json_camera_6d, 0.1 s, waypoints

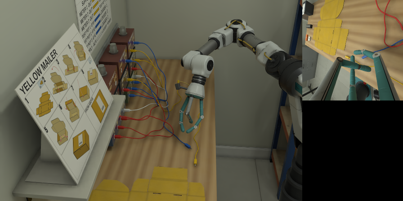R 145 125 1546, -27 96 -4, 39 14 91, 37, tips 0 53 154, 10 5 200, -9 5 199. Base. Camera 1038, -3 -85 -53
{"arm": {"position": [0.145, 0.125, 1.546], "rotation": [-0.882, -0.227, 0.413, 0.389, 0.142, 0.910], "gripper": 0.037, "thumb": [0.000, 0.053, 0.154], "index": [0.010, 0.005, 0.200], "middle": [-0.009, 0.005, 0.199]}, "base": [0.000, 0.000, 0.000]}

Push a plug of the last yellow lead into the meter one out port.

{"arm": {"position": [0.187, 0.149, 1.551], "rotation": [-0.977, -0.084, 0.197, 0.187, 0.109, 0.976], "gripper": 0.037, "thumb": [0.000, 0.053, 0.155], "index": [0.010, 0.005, 0.199], "middle": [-0.011, 0.006, 0.199]}, "base": [0.000, 0.000, 0.000]}
